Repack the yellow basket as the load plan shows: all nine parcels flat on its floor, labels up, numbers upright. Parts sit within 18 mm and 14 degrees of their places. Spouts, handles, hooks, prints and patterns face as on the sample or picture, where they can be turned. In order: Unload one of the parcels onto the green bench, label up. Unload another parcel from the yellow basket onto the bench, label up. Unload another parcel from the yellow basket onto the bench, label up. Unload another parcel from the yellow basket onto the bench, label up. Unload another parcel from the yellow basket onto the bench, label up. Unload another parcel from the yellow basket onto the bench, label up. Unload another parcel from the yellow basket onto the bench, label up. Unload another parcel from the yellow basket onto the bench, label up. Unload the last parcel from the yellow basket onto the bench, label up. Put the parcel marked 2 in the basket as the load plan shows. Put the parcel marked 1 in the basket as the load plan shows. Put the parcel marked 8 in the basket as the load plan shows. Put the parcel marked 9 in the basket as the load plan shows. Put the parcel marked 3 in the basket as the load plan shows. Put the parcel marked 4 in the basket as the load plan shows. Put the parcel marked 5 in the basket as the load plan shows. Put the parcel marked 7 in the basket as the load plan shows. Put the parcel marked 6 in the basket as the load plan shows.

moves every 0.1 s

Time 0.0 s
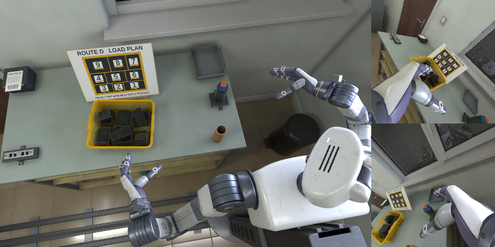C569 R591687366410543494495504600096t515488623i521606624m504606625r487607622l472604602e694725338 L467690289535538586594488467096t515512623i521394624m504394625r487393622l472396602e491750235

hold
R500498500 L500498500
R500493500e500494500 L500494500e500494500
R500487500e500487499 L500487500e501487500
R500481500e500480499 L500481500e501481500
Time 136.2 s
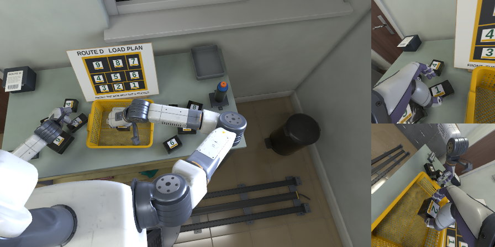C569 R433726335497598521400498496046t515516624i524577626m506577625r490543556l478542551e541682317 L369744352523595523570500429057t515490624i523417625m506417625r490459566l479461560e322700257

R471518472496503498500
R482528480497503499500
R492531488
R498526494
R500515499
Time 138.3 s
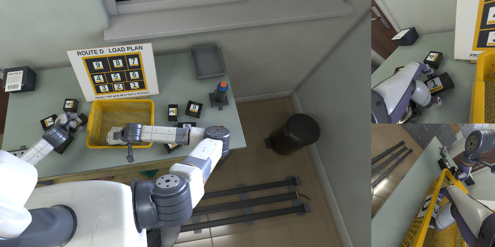C569 R426755326500598520400500498046t515516624i524577626m506577625r490543556l478542551e532698310 L368758351523595523570500429057t515489624i523417625m506417625r490459566l479461560e325704255

Rt501507499i500496499m500496499 L500501500
R500500500t500499500i500501500m500501500 L500502500t500495500i500505500m500505500
R500499500t500497500i500504500m500504500 L500502500t500496500i500505500m500505500
R500496500t500496500i500505500m500505500 Lt500496500i500505500m500505500
R500488500t500496500i500505500m500505500r500500503l501498502 Lt500501500i501500500m500501500
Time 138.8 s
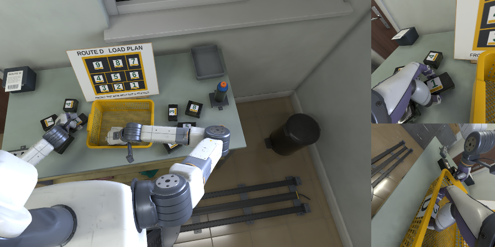C569 R426754326500598520400500498054t515512624i524581625m506581625r490543556l478542551e532698310 L368758351523595523570500429046t515485625i524424625m506424625r490459566l479461560e325704255

R500479500t500498500i500502500m500502500r500499504l500499503 Lt500491499i500503500m500503499r500500499l500499499
R500467501r500498507l501498506 Lt501480497i499508499m500507498r500500497l501500497
R500458501t500501500r500499504 L500500500t502473494i498512498m500511497
R500462500r500500504l500500503 L500494500m499512497r500500497l501499497e496496503
R500471500r500500502l500500502 L500485500t502474493i499515497m499514496r500500497l501499497
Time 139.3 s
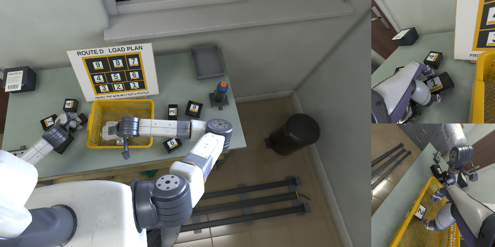C569 R426736326500598520400500498056t515511624i524582625m506582625r490541563l478540557e532693315 L368756351523595523570500429043t515482624i523424625m506424625r490460563l479461556e325704255

R500485500r500500502l500500502e500491507 L500476501t502474494r500500497
Rr500500502 L500471501r500500497l500500498
L500475500r500500497l500500498
Rr500499501 L500481500
L500490500r500499497l500499498
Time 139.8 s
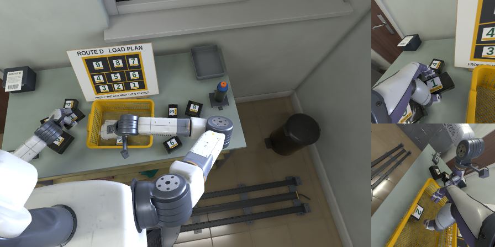C569 R426734326500598520400500498056t515511624i524582625m506582625r490541566l478539559e532690317 L368745351523595523570500429043t515483624i524424625m506424625r491460559l479460553e322701257

hold
L500500500
hold
R501498501t500494500i500506500m500506500 L500498500r499499499l500499499
R507491504501500501500t500482500i500518500m500518500 L502489499
R517484508502501501500t500482500i500518500m500518500 L505478499500501500500
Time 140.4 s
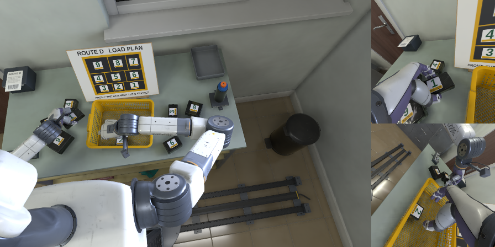C569 R427733327500598520400500498070t515505625i524590626m506589626r490540566l478539559e534690317 L368743351523595523570500429043t515483624i524424625m506424625r490458556l478458551e322700257

R530481513502502501500t500487499 L511466498500503500500
R541481519502504501500 L517457497500505499500e496491514
R547486521502504501500 L524456495500507500500e499492518
R549492523503504500500 L530460493499509500500e504496521
R549498524503504500500 L539469491499511500500e511501523
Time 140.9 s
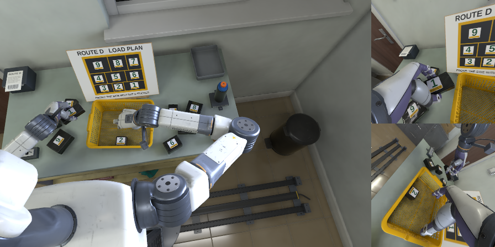C569 R445725335499597524400498503095t515492624i524602625m506601625r490540566l478539559e552677309 L377725349525594521564500423043t515483624i524424625m506424625r490458556l478458551e321697264

R550501523502505500500 L544478490500513500500
R550504523501505500500 L549490490500514500500
R550505523502504500500 L550499489500515500500
R550505523502504499500 L550507489500515499500
R549506523502505499500 L549511489500514499500e522511513
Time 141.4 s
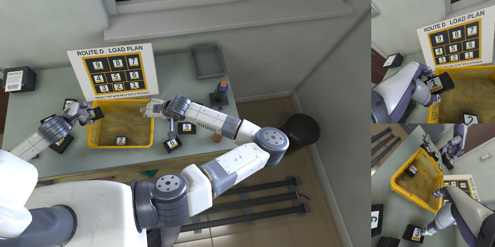C569 R474726349502596528401498512095t515492624i524602625m506601625r490540566l478539559e567664295 L404718343530595513541500409043t515483624i524424625m506424625r490458556l478458551e331702274

R548507523502505499500 L549513489500514500500e523511513
R549509523502505499500 L550513489500514500500e525511512
R548513522502504499500 L549514489500514500500e526511511
R548517522502504499500 L550514488500515499500e526510510
R545522521501504499500 L549514489500514499500e526509510
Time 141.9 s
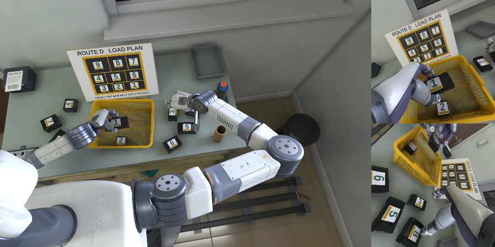C569 R500732362505595531402499520095t515492624i524602625m506601625r490540566l478539559e572658287 L430725337532595505516500401043t515483624i524424625m506424625r490458556l478458551e345708281

R540525519501504499500 L546516490500513500500
R530525514501503498500 L534524492500509500500
R519520509 L520531493500505500500
R509511504500501499500 L509530495500502499500
R502504501 L504524497500501499500
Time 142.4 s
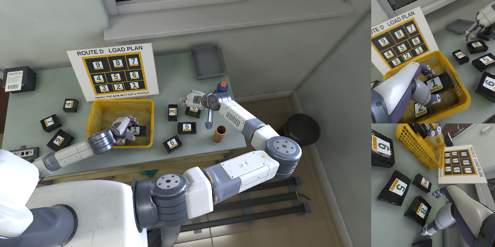C569 R514743368508595531403500525095t515492624i524602625m506601625r490540566l478539559e572660287 L446738333533595501502500400043t515483624i524424625m506424625r490458556l478458551e354712280

L501514499
L500506500
hold
hold
R499509500 L500508500e499499500
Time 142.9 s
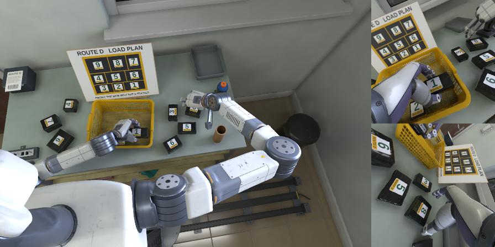C569 R514743368509595531403501525095t515492624i524602625m506601625r490540566l478539559e572660287 L446742333533594500502500400043t515483624i524424625m506424625r490458556l478458551e354713279

R499519500 L500518501501500501500
R499524500 L499522501
R500523500 L499520500
R500520500 L498518500
R499516499 L498517500
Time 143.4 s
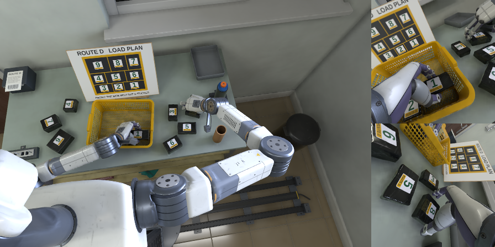C569 R514754368509595531403501525095t515492624i524602625m506601625r490540566l478539559e569666289 L446752333532595501501501400043t515483624i524424625m506424625r490458556l478458551e353715276

R500509500 L498516500
L498514500
L499508500
hold
hold
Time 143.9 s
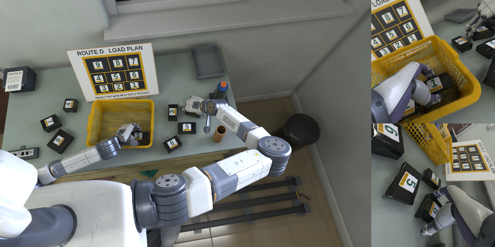C569 R514756368509595531403501525095t515492624i524602625m506601625r490540566l478539559e569667290 L445757333532595501501501400043t515483624i524424625m506424625r490458556l478458551e353716274

R500501500t500507501i500495500m500495500 Lt502480496i499511498m500510498r500499500
R500502500 L500499500t500493499i499504499m500503499
R500502500t500506500i500496500m500495500 L500498500t500501500i500499500m500499500r500501500
Rt500503500i500496500m500495500 L500497500499500500500t500503500i500497500m500497500r500501500
Rt500503500i500496500m500495500 L500497501496501500500t500504500i500495500m500495500e499495508
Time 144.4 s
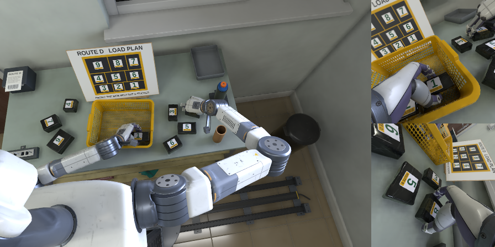C569 R514757368509595531403501525080t515499625i524595626m506594625r490540566l478539559e568668290 L445757333532595500501499400048t515485624i524422625m506422625r490458556l478458551e353715274

Rt500504500i500496500m500495500 L500497503493502500500t500506500i500493500m500493500r500500503l500502504e498493513
Ri500496500m500495500 L499498504488504500500t500504500i500496500m500496500r500501504l500501503
Rt500498500i500496500m501500500 L498497505484505500500t500501500i500499500m500499500r500501507l501502506
Rt500504500i500499500m500498500 L498495506482506500500l501501504
Rt500516501i499495501m500494500r500500498l500500498 L499496506482506500500r500500504l500500503
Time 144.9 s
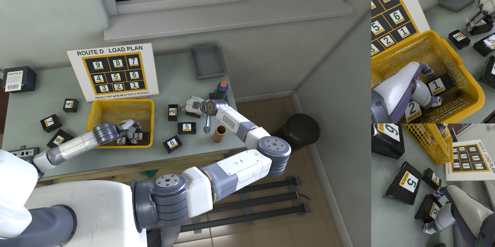C569 R514757368509595531403501525076t515500625i524591625m506591625r490540566l478539559e569668290 L445755334531591474493475404056t515489624i524418625m506418625r490460563l479461557e353711283

Rt501528500i499490501m500488499r500500497l501500497 L499495505482506500500r500500502l500500502
Rt501527499i499487501m500487499r500500497 L499496505482506500500r500500502l500500502
Ri499487500m500486498r500500497l501501498 L499496505482506499500
Rr500500497l501500498 L499497504483506499500r500500501
Rl500500498 L499497504486505500500e509490515
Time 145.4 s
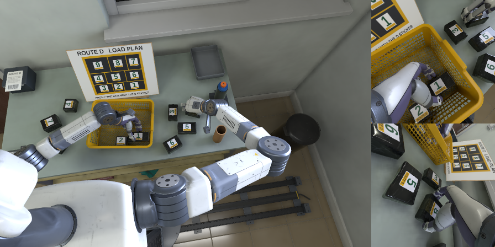C569 R514757368509595531403501525073t515503625i523591626m506591625r490540562l479540556e569668290 L444753335528579446484448416056t515489624i524418625m506418625r490460566l478461559e358705292

Rr500500497l500500498 L500498503490504500500e507492512
L500499501495502500500
Rr500501497l500501498
hold
hold
R500498500r500501499l500501498 L500500497
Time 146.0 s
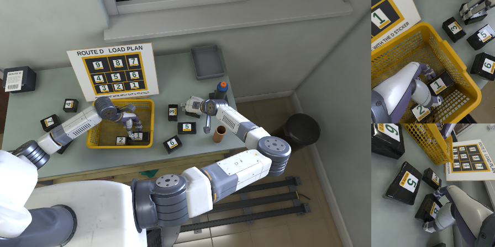C569 R514757368509595531403501525073t515503625i523591626m506591625r490541558l479541552e569668290 L444752336526574438481441422056t515489624i524418625m506418625r490460566l478461559e360703296

R500496500 L500500493
R500490500 L500500490
R500485500r499501499 L500500490
R499478500 L500500491
R500474500 L500498493
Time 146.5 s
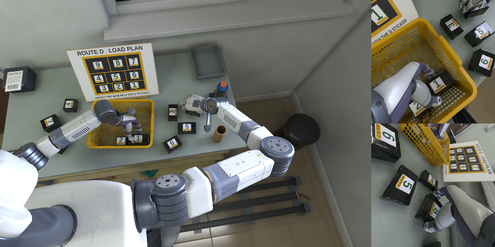C569 R514751368509595531403501525073t515503625i523591626m506591625r490542556l478542551e570665289 L444752331526574438481441421056t515489624i524418625m506418625r490460566l478461559e358704294

R500476500 L500490498
R500483499 L500479503
R500491500 L500465506
L500456506
L500460505
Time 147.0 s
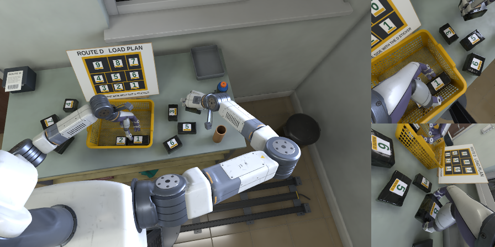C569 R514743368509595531403501525073t515503625i523591626m506591625r490542556l478542551e571661287 L444739332526574438481441421056t515489624i524418625m506418625r490460566l478461559e357701297

R500499500 L500471502
L500485501
hold
hold
L500500500
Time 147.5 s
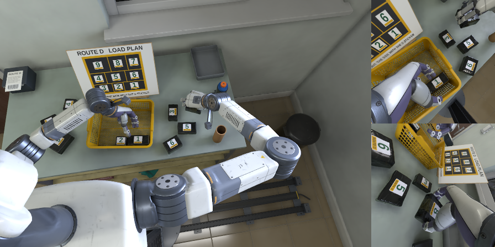C569 R514743368509595531403501525073t515503625i523591626m506591625r490542556l478542551e571661287 L444731333526574438481441422056t515489624i524418625m506418625r490460566l478461559e357698300

R498499500 L499498500500499500500t500506500i500494500m500494500
R491494499501499501500 L492491499502497501500t500517500i500486500m500483500
R482487497501498502500e500496502 L482484498504494503500i500486500
R469482496500497501500e498497507 L470480497506489505500i500490500
R458481494500496501500e495501512 L461481496508486506500
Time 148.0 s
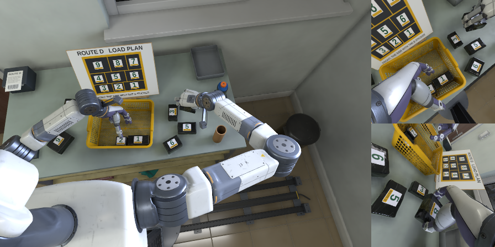C569 R504737367506595532402499522073t515503625i523591626m506591625r490542556l478542551e571660288 L435724332529579447494446416089t515506624i524402625m506401625r490460566l478461559e351696298

R450482493500495501500 L457486496508485506500i500498500
R449485493500495501500 L456491496508484506500e466492483
R448487494500495500500 L456497495507483507500e466492480
R449489493500495500500 L456501495507484507500
R449489493500495500500 L456503495507484507500
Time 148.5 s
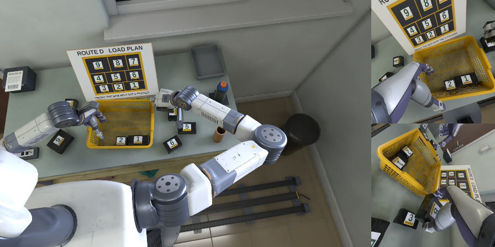C569 R477730363503595532401498513073t515503625i523591626m506591625r490542556l478542551e565665298 L412722331532589468525459412090t515506624i524401625m506401625r490460566l478461559e333693288

R448490493500495501500 L455504495507484507500
R448490493500495500500 L456504496507484507500
R448492493500495500500 L455504496507483507500
R447492493500495500500 L455505495507483507500
R448494493500495500500 L456506495507484507500
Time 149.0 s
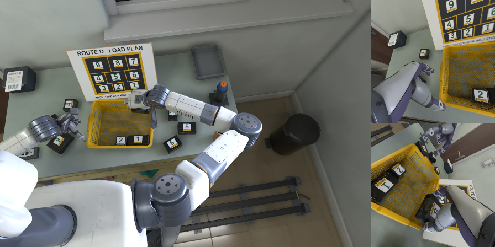C569 R452726360500595532400498505073t515503625i523591626m506591625r490542556l478542551e551674312 L391724329528595487553474419090t515506624i524401625m506401625r490460566l478461559e320690274

R449500493500495499500 L457506496507484507500e480489474
R453509494500495499500 L456508496507483507500e481488475
R467522497 L456512496507483507500
R483532499500499499500t500526498i500488500r500501499 L456516495507483507500
R495532501 L457521495506484507500
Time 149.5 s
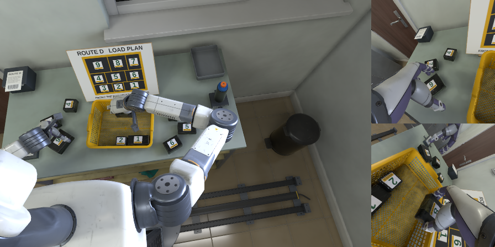C569 R432735357500595532400501499073t515503625i524591626m507591625r490543556l478542551e535683320 L365730327515598508579493439090t515506624i524401625m506401625r490460566l478461559e311685260

R500526501 L459526496506485506500
R501515501 L469526497504488504500
L479522498502492503500
L490513499501496501500
hold
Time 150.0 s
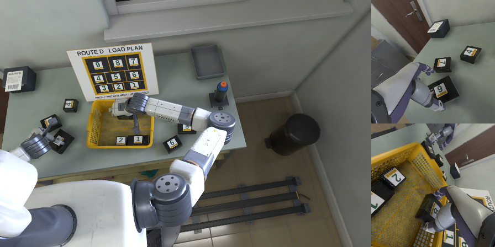C569 R432741358500595532400500499073t515503625i524591626m507591625r490543556l478542550e534686319 L352741326509598515588500452090t515506624i524401625m506401625r490460566l478461559e309684251

hold
hold
hold
R500509499502500500500 L500510500
R500518499 L500520500500500501500e503505501
R500524499502500501500 L500525499
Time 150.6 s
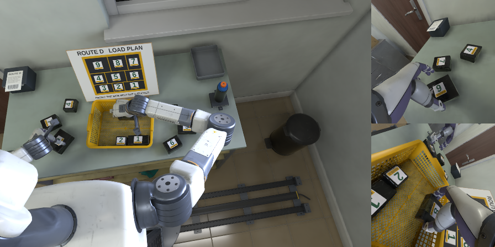C569 R432745358500594534400500499073t515503625i524591626m507591625r490543556l478542550e533688318 L352745326508599515588500452090t515506624i524401625m506401625r490460566l478461559e309686251

R500522501 L500524500
R500520500 L500522499500501500500
R499516501t502526498m499487499 L501517500
R500515501 L500509500
R500513501 L500503500
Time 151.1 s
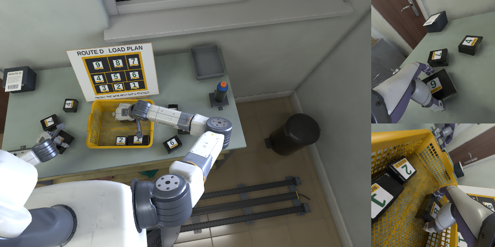C569 R432755358499594535400499499073t515503625i524591625m506591625r490543556l478542550e532692316 L353754326508599515587501451090t515506624i524401625m506401625r490460566l478461559e311689251

R500508501
hold
hold
hold
Rt502519500i499491501m500490500 L500502500t500495500i500505500m500505500
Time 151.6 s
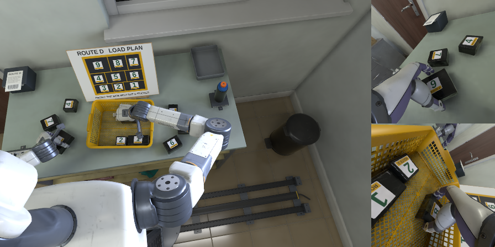C569 R432756358499594535400500499073t515503624i524591625m506591625r490543556l478542550e531693316 L353755326508599515587501451090t515506624i524401626m506401625r490460566l478461559e311689251

R501501500t501507500i500497500m500497500 L500503500
R501500500t500499500i500501500m500501500 Li500504500m500505500
R500498501t500497500i500503500m500503500 Lt500496500i500504500m500505500
R500490501t500495500i500505500m500505500 Lt500496500i500504500m500505500
R500480500t500495500i500505500m500505500r500498504l500499504 Lt500496500i500504500m500505500
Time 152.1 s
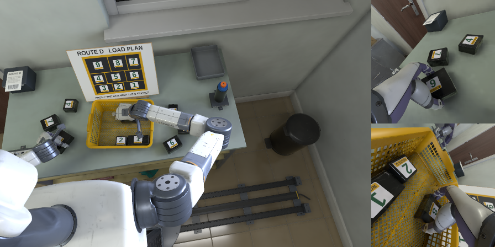C569 R432753359499594535400499499082t515498624i524596626m506595626r490543556l478542551e532692316 L353755326508599515587501451074t515499625i524409626m506409625r490460566l478461559e312689251

R500468500t500497500i500502500m500503500r500499503l500499503e506485507 Lt500496500i500504500m500505500
R503461500499500500500r500498507l501498506 Lt500501500i500504500m501500500
R513458502495500500500r500499504l500499503 Lt500496500i500501500m500502500
R526462505491500499500 Lt500484500i500505500m500506499r500500498l501500498
R538471508486500499500r500500502l500500502 Lt501474499i499509500m499511499r500500497
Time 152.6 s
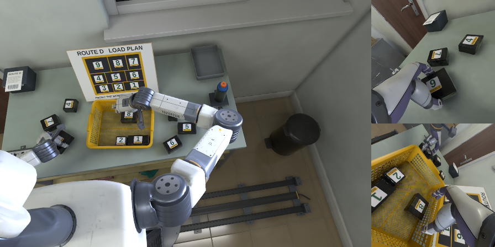C569 R438736359499596529400500499086t515496624i524597625m506597626r490540562l478540556e538681319 L352755326508599515587501451072t515498624i524411625m506410625r490460565l479461559e312689251

R546481509483499500500r500500502 L500498500t501472498i499513500m500513498l501500497
R550486510482499500500r500500502 L500488500t502472498i499514500m500515498r500500497
R551487510482500500500r500500502l501500502 L501475501i499515500r500500497l501500498
R550489509481500500500r500500502 L503461502500501500500l500500498
R550495509481500500500 L507453503500504500500i499514500r500500497l500500498e492485508
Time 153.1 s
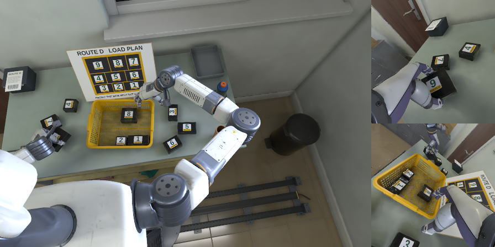C569 R466727363500600495400499498086t515496624i524597625m506597626r490540566l479539559e549672315 L353743327508598516587501450070t515496624i524412626m507411625r490460561l479461555e310686251

R548505509482500499500 L516454508500508500500e495488514
R546515509483500499500 L525460512499513500500r500499497l500499498
R539527508486499499500 L532473516499517500500
R530535506489499500500 L535484518500519500500
R519534503493500499500 L536492518500520500500r500499498l500499498
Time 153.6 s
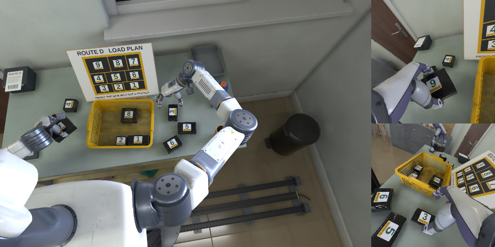C569 R486739366500595469400499497086t515496624i524597625m506597626r490540566l479539559e547674316 L368728334512599512570501429070t515496624i524412626m507411625r490459558l479460553e311685261

R510526502496500499500 L536496517500519499500
R504514500 L535498517500519499500
L536499518500519500500r499498499e512504523
L537499518500520500500
L537498518500520499500
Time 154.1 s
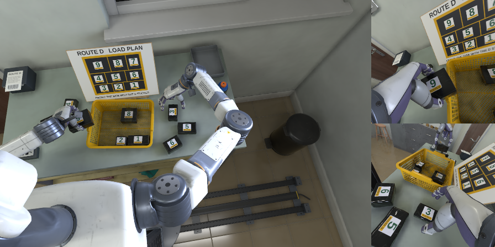C569 R488744366501595467400500497086t515496624i524597625m506597626r490540566l479539559e545677316 L387727343515599506541500409070t515496624i524412626m507411625r490457556l478459551e318688273

L537499518500519499500
L536499518501519500500
L536499517501519500500
L534500517500519499500e515498521
L527512514500515499500e512500515
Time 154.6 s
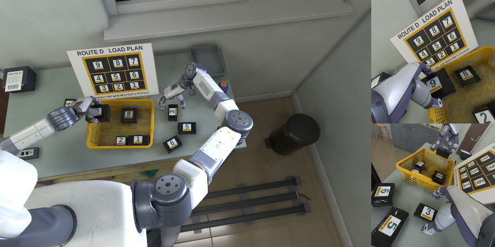C569 R488744367501595468400500497086t515496624i524597625m506597626r490540566l479539559e545677316 L406727353517599501507500400070t515496624i524412626m507411625r490457556l478459551e327689284

L516524511500510500500
L506530506500505500500
L500526502
L497516500
R500500500
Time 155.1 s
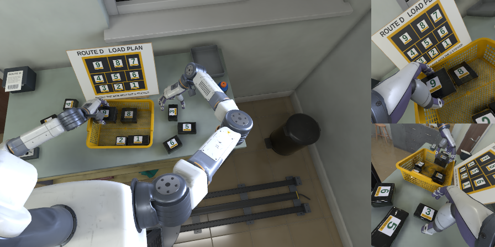C569 R487744367501595468400500497086t515496624i524597625m506597626r490540566l479539559e545677316 L408739355517599500500500400070t515496624i524412626m507411625r490457556l478459551e330693285

hold
hold
R500509500500501500500t500512500i500488500m500489500e498501501 L501509500501500499500
R499519499e495506501 L501518499
R499523498t500511500i500489500m500489500e494507501 L501522499
R499522499t500503500i500499500m500498500 L501520500
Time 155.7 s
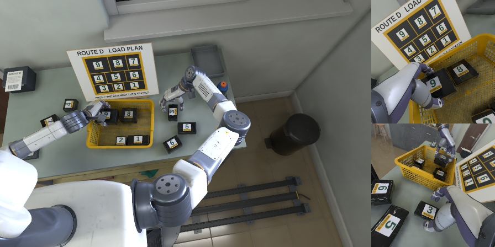C569 R487749366501595467400500498065t515506624i524586626m506588626r490540566l479539559e543679317 L408744355517598501501501400070t515496624i524412626m507411625r490457556l478459551e330695283

R500519500t501512500i499495500m500494499r500500498l500500498 L502519500
R500516500t500503500i500498500m500497499r500499500l500499500 L502516500
R499509500t501513499i499492500m500492499r500500498l500500498 L502514500
R500503500t500496500i500501500m500501501r500500501l500500501 L501512500
Rm500502501 L501507500
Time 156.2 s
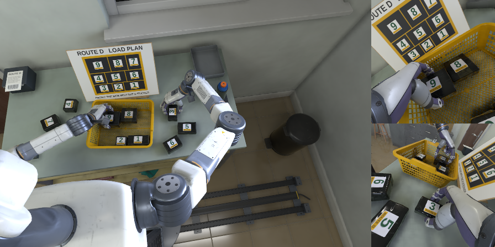C569 R487757366501595467400500498048t515517624i523580626m506580625r490540565l478539558e540682317 L409754355518598501500501400070t515496624i524412626m507411625r490457556l478459551e333698281

Rt500492500 L500503499
R500500500t500497500
hold
Rt500506500i500495500m500495500 Lt501479499i499510500m500511499
R500501500 Lt500493500i500503500m500504500
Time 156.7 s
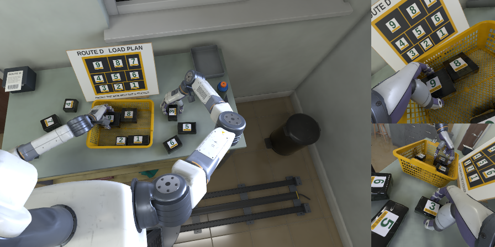C569 R487757366501595468400500498053t515513625i523581626m506581626r490540566l478539559e540682317 L409754355517598501501501400070t515497624i524411626m507411625r490457556l478459551e333699281

R500503500m500494500 L500499500t500501500i500499500m500499500
Rt500504500i500495500m500494500 L500498500t500503500i500497500m500497500
Rt500504500i500494500m500494500 L500497500501500500500t500504500i500495500m500495500
Rt500499500i500498500m500500499 L499497500504499500500t500506500i500493500m500492500r500502504l500500503
Rt500509499i500497499m500496498r500500499l501500499 L499497498507498500500t500504500m500494500l500501503
